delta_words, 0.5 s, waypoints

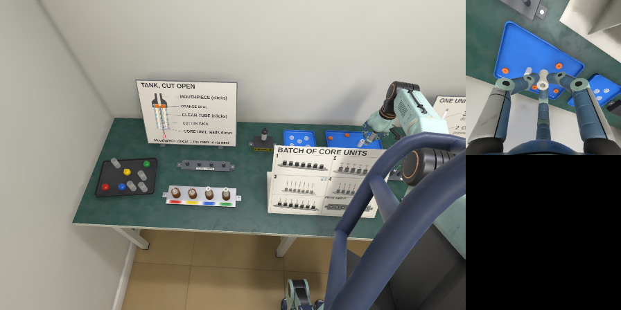R 552 859 628, 0 100 0, -100 0 10, 14, tips 0 -16 147, 13 7 146, -12 7 147. Base. Camera 996, -1 84 54, 100 2 0

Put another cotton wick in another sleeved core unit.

R left 98 up 74 near 31 tipnear 1 close 13t500506498i494496497m506495496
